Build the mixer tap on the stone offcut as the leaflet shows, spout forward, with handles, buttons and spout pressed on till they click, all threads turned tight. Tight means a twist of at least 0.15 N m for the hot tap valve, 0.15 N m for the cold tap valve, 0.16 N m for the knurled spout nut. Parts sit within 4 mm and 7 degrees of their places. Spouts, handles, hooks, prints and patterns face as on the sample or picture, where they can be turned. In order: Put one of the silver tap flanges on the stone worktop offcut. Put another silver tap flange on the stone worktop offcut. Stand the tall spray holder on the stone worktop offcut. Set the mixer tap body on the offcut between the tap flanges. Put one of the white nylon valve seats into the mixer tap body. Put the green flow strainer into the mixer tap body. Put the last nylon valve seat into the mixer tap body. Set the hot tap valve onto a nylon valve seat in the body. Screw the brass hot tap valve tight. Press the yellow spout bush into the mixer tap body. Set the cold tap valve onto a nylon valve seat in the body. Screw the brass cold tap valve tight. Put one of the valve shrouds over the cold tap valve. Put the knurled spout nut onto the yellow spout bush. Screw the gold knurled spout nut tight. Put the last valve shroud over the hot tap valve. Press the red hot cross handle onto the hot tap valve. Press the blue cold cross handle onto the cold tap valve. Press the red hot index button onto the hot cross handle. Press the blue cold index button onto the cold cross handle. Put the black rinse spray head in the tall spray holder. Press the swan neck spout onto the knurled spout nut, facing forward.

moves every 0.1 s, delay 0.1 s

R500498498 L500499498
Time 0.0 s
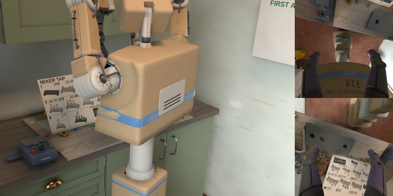C521 R492635677500600500445500417126t500426646i500574647e541540682 L449600612500600500555500583126t500575646i500426647e446528551

B499499502
B496496507
R501499498 B492493513
B488489520
B484485527
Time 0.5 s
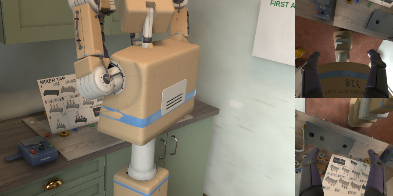C521 R492635677500600500447500415126t500426646i500574647e542540684 L450601611500600500553500585126t500575646i500426647e449528550

B480481534
B477478540
L501499498 B474475545
B471471550
B468468555
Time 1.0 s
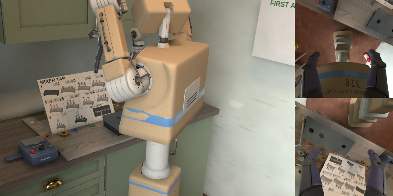C521 R492635678500600500460500408126t500426646i500574647e541540691 L461600606500600500540500592126t500575646i500426647e467528546

B467467558
B464464563
B463462566
B462461569
B462461568
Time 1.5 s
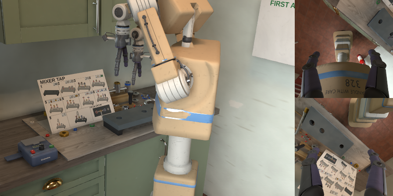C521 R493635680500600500482500402126t500426646i500574647e537540703 L479600602500600500518500598126t500575646i500426647e498528545

B460459570
B460460570
B462461568
B462460568
B462461567
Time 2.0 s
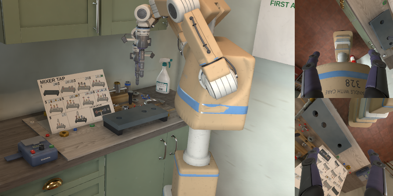C521 R493635681500600500508500400126t500426646i500574647e529540715 L500600603500600500492500600126t500575646i500426647e532528553

B464464564
B466466559
B469469554
B471471551
B474474546
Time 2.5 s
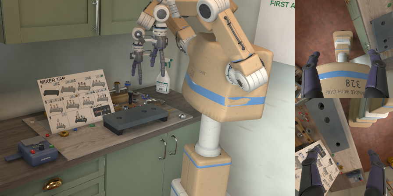C521 R492635683500600500531500405126t500426646i500574647e520540724 L517600608500600500469500595126t500575646i500426647e561528567

B477477540
B479480536
B483484529
B487488522
B491492515
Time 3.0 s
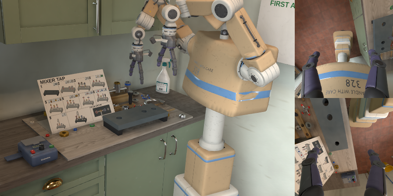C521 R492635684500600500544500410126t500426646i500574647e513540728 L527600613500600500456500590126t500575646i500426647e577528579

B495496508
hold
hold
hold
hold
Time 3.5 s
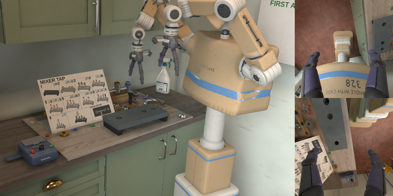C521 R492635683500600500545500411126t500426646i500574647e511540729 L528600614500600500455500589126t500575646i500426647e580528582

hold
R502501500 L502501500
R502506499e501505497 L502506499e500508502
R502512499e502510497 L502513498e501514502
R502516499e502516498 L502517498e500519502
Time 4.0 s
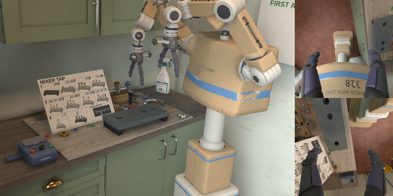C521 R492638684500600500545500411126t500426646i500574647e512541729 L528603614500600500455500589126t500575646i500426647e580530582

R502521499e500519497 L502521500e499521501
R502524500e498521497 L503524500e498522500
R502523500e498521498 L503524499e498522500
R502521500e499520498 L502521499e499522501
R501519499e500519498 L502519499e499521502
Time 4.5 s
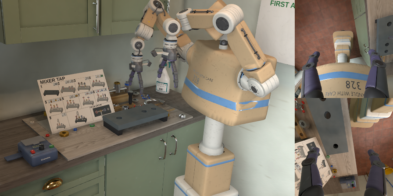C521 R492650683500600500545500411126t500426646i500574647e512551727 L528615614500600500455500589126t500575646i500426647e580540581

R501517499e500519499 L502518500e499521502
R502518499e500520499 L502519500e499521502
R502519500e500521499 L502520500e499521502
R502518500e500520499 L502519499e500521502
R502518499e500520499 L502519499e499521501
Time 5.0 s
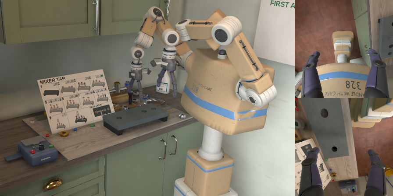C521 R492662684500600500545500411126t500426646i500574647e512561727 L528627614500600500455500589126t500575646i500426647e580551581

R502519499e499520499 L502519499e499521501
R501519500e499520499 L502519499e499521501
R501518500e500520499 L502518499e499521502
R501518499e500520499 L502519500e499521502
R502519499e499520499 L502520500e499521502
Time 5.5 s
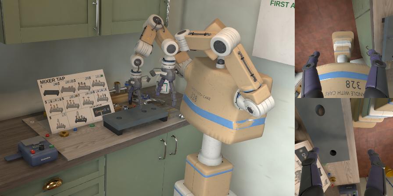C521 R492672683500600500545500411126t500426646i500574647e512572727 L528637614500600500455500589126t500575646i500426647e580562581

R502518500e499520499 L502519499e499521501
R502518500e500519499 L502518499e499520501
R502516500e501518499 L502516499e501520502
R501510499e503516500 L502511500e502517504
R501504499e502508500 L502504500e501510503
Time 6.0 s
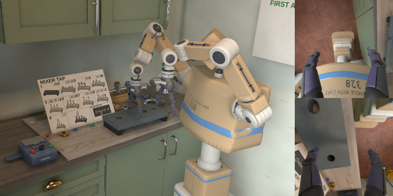C521 R492683684500600500545500411126t500426646i500574647e513582726 L528648614500600500455500589126t500575646i500426647e580573581

Le499503502
hold
hold
hold
R502499501t500501500i500499500
R502499505500501500500t500512500i500488500
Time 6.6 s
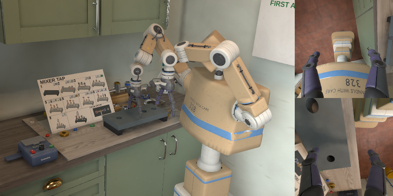C521 R492683683500600500545500411126t500426646i500574647e514584726 L528648614500600500455500589126t500575646i500426647e581575582

R501498512500503500500e500509514
R501498523500507500500t500510499i500490499e503515526
R501499534500512500500t500507499i500490499e509516532
R503499542501517500500t500506500i500489500e515517536
R505499546502520500500t500506500i500488500e520515533
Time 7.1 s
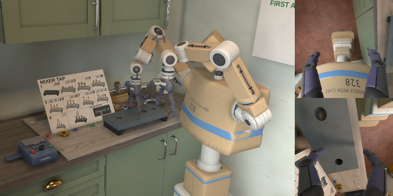C521 R491683693501600499536499407102t500440646i500559647e516589738 L528648614500600500455500589126t500575646i500426647e581575582

R507499548502523499500t500506500i500488500e524515532
R508499549502525499500t500507500i500495500e529509527
R510499548502525499500t500508500i500495500e533499517
R511499549502525500500t500508500i500496500e534496513
R511499549502525500500t500500501i500493500e532500512
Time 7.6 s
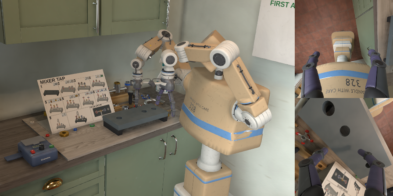C521 R494684719502600500494500400078t500450646i500545647e531595754 L528648614500600500455500589126t500575646i500426647e581575581

R512499548502523500500t500514499i500472495e528501509
R512500545502519499500t500502500i500500501
R511499538502514500500t500502500i500507501
R509499527502509500500t500497500
R506499517501505500500
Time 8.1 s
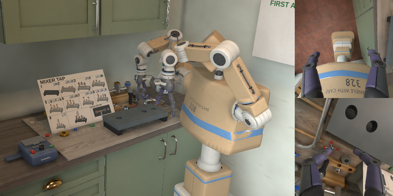C521 R499684743503600500458501409061t500458646i500536647e547595759 L528648614500600500455500589126t500575646i500426647e581575581

R503499507501502500500
hold
hold
hold
R502498500
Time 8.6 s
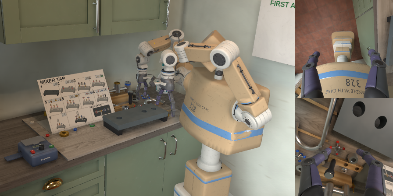C521 R501685748503600501454502411067t500458646i500542647e549595759 L528648614500600500455500589126t500575646i500426647e581575581

B496502500
B485506500
B471513500
B460518500
L507498499 B457519499
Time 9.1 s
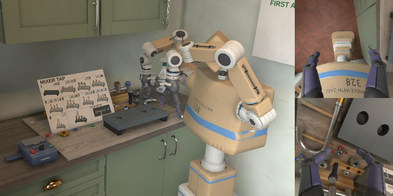C521 R510685749503600501454502411067t500458646i500542647e557595759 L537648614501600500455500589126t500575646i500426647e589575581

B460517499
B470513500
B485506500
hold
hold
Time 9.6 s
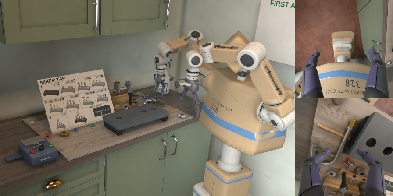C521 R528684750503600501454502411067t500458646i500542647e575595761 L555648616500600500455500589126t500575646i500426647e607575584

hold
hold
hold
hold
hold
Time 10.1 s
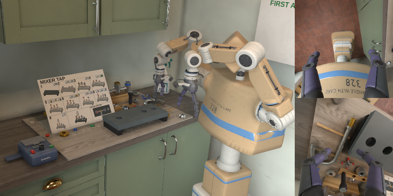C521 R527684750503600501454502411067t500458646i500542647e575595761 L554648616500600500455500589126t500575646i500426647e607575583

hold
hold
R502498505500501500500
R501498513500503500500
R499498524500507501500
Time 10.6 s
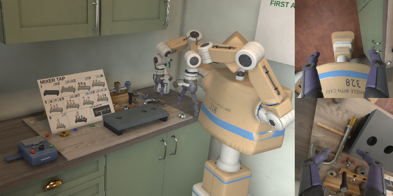C521 R527684751503600501453502412067t500458646i500542647e575595761 L554648616500600500455500589126t500575646i500426647e607575583

R496499535501511501500
R493499543501516501500
R490500546501519501500
R486502546501522501500
R481503545501524501500
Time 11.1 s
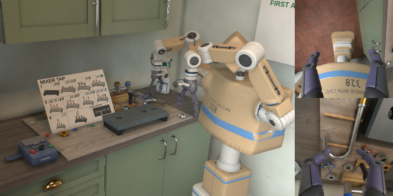C521 R522685773502600500431501428067t500458646i500542647e573597762 L554648616500600500455500589126t500575646i500426647e607575583

R474505540501524501500
R468508533501523501500
R466510523501520501500
R467511513501517501500
R467513506501515502500
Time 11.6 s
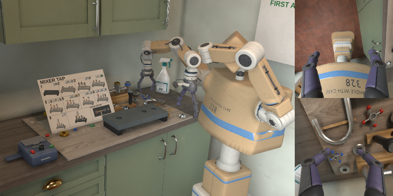C521 R506689790502600499408501462067t500458646i500542647e552606760 L554648616500600500455500589126t500575646i500426647e607575583

R467516499501514502500
R472516495501511501500
R483513495500506501500
R492509496500503502500
hold
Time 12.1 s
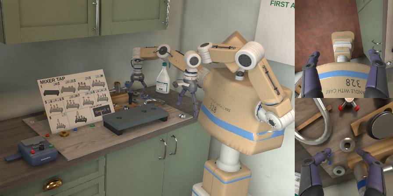C521 R492697790501600500402501480067t500458646i500542647e535616752 L554648616500600500455500589126t500575646i500426647e607575583

hold
hold
R502499497500500500500
hold
R502498499
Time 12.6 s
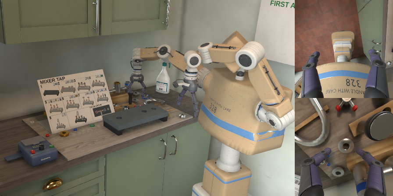C521 R491698790500600500402500480067t500458646i500542647e535617752 L554648616500600500455500589126t500575646i500426647e607575583

hold
hold
R501503499
R499508499t500505500i500495500
R499514499
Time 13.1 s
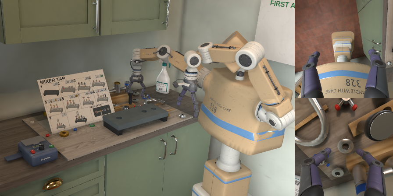C521 R490700790500600500402500480067t500458646i500542647e535617752 L554648616500600500455500589126t500575646i500426647e607575583

R499518499
R500516499t500504500i500494499
R502511499t500501500i500498500
hold
Ri500501500
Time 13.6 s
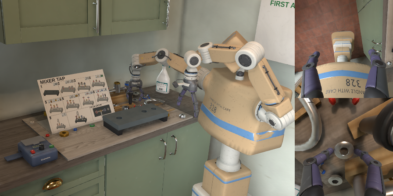C521 R489708790500600500402500480055t500464646i500535647e533622752 L554648616500600500455500589126t500575646i500426647e607575583

R502498498
Rt500505500i500495500
hold
Rt500505500i500495500
Rt500503499i500496499
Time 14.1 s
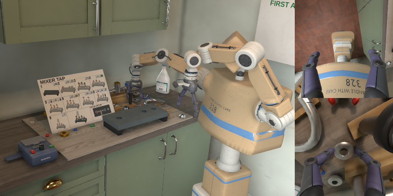C521 R489708790500600500402500480051t500466646i500534647e534622752 L554648616500600500455500589126t500575646i500426647e607575583

Rt500507498i500488497
Rt500512497i500480495
Rt500514497i500479495
Rt500514497
Rt500515497
hold
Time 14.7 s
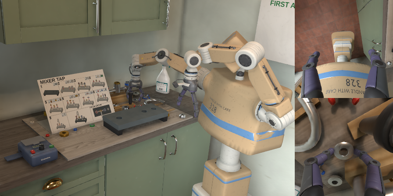C521 R489708790500600500402500480048t500467646i500532646e534622752 L554648616500600500455500589126t500575646i500426647e607575583

Rt500514497
hold
hold
R504497499
R505496498
R505496497
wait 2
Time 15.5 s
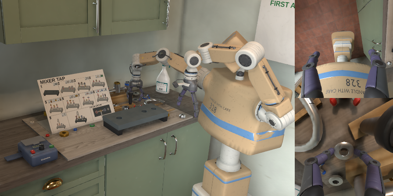C521 R490708790500600500402500480048t500468646i500532646e534622753 L554648616500600500455500589126t500575646i500426647e607575583

R502497499
R502492499
R505485499500499500500
R513475497500496500500
R522469495500492500500
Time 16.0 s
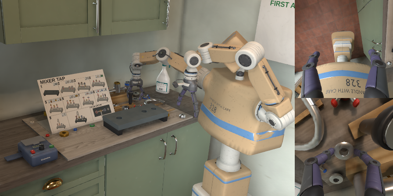C521 R490705790500600500402500480048t500468646i500532646e535620753 L554648616500600500455500589126t500575646i500426647e607575583

R527469490500489500500
R530471486500488500500e533472512
R530473480500486499500e535471508
R530473471500483499500e534472504
R525473462500480499500e531472499
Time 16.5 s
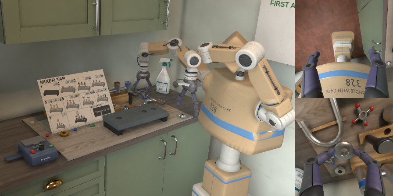C521 R502690784499600500408499461048t500468646i500532646e551606759 L554648616500600500455500589126t500575646i500426647e607575583

R520477456499479499500e523472493
R513482453499478499500
R506486451499478499500
R501489449499478499500
R498491449499479500500
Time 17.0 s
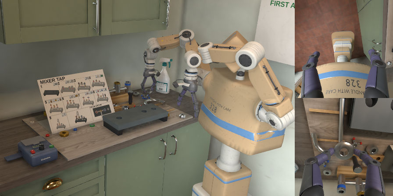C521 R511680761500600500430500429048t500468646i500532646e564594757 L554648615500600500455500589126t500575646i500426647e607575583

R495493448499479500500
R492495448499481500500
R491497451499484500500
R490498455499486500500
R491498463499490500500
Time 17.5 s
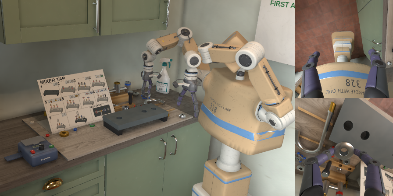C521 R507677735500600501459501409048t500468646i500532646e557590752 L554648616500600500455500589126t500575646i500426647e607575583

R494498474499494500500
R497498485499497500500
R500499493
hold
hold
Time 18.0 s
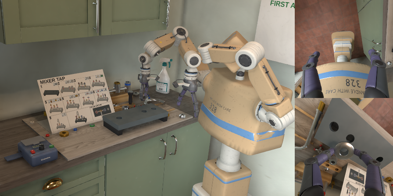C521 R504677723500600500469500405048t500468646i500532646e551589746 L554648616500600500455500589126t500575646i500426647e607575583

hold
hold
hold
R500498500
R500498501
hold
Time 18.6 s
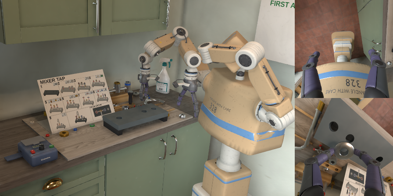C521 R503677723500600500469500405048t500468646i500532646e551589746 L554648616500600500455500589126t500575646i500426647e607575583

hold
hold
B502499500
B510496500
B520492501
B529488502
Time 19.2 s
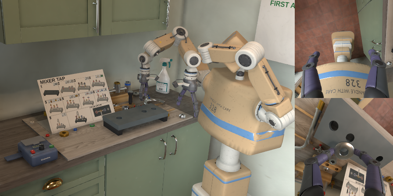C521 R502677723500600500469500405048t500468646i500532646e549589746 L553648616500600500455500589126t500575646i500426647e605575583

B535485502
B537485501
B532487501
B525489501
B515493501
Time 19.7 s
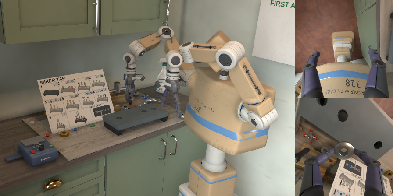C521 R481678721501600500470500405048t500468646i500532646e530589744 L532649613501600500454500589126t500575646i500426647e586575581

hold
hold
hold
hold
R499500499
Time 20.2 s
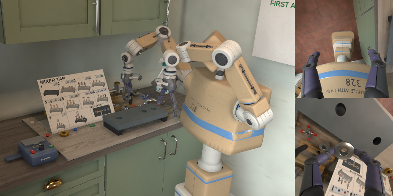C521 R479677720500600500470500405048t500468646i500532646e526589744 L530648613500600500454500589126t500575646i500426647e583575581

hold
hold
hold
R501499494
R499501487500498500500
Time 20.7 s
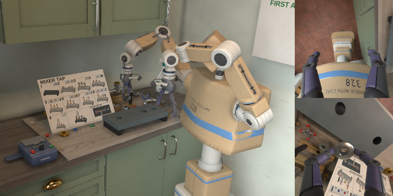C521 R478677720500600500470500405048t500468646i500532646e525589744 L529648613500600500454500589126t500575646i500426647e583575581

R496503476500496500500
R494503465500494500500
R493503457500492500500
R492504452500491501500e475500472
R492505456499491501500e475507477
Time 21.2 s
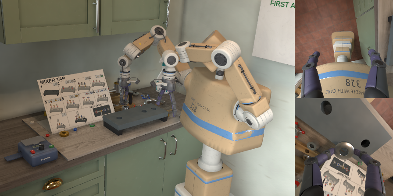C521 R475680706501600501478501402048t500468646i500532646e517587735 L529648613500600500454500589126t500575646i500426647e583575581

R494506462499493500500e476511481
R497507474499495500500e482509486
R499506486
R500503494499499501500
hold
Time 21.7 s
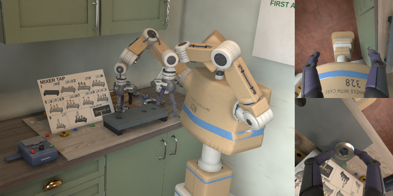C521 R472684689500600501489501401048t500468646i500532646e507590725 L529648613500600500454500589126t500575646i500426647e583575581

hold
R502498500
hold
hold
R501499500
R501501500e496505500
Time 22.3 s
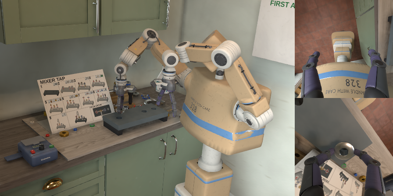C521 R472684688500600500490500401048t500468646i500532646e507591725 L529648613500600500454500589126t500575646i500426647e583575581

R501503499e494508501
R501503499e494508501
R501503499e495507500
R501503499
R501503499
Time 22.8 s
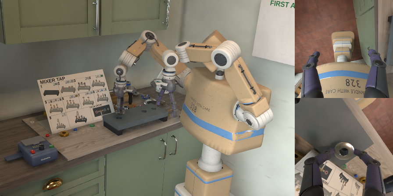C521 R471687688500600500490500401048t500468646i500532646e505594726 L529648613500600500454500589126t500575646i500426647e583575581

R501503499
R501503499
R501503499
R501503499
R501503499
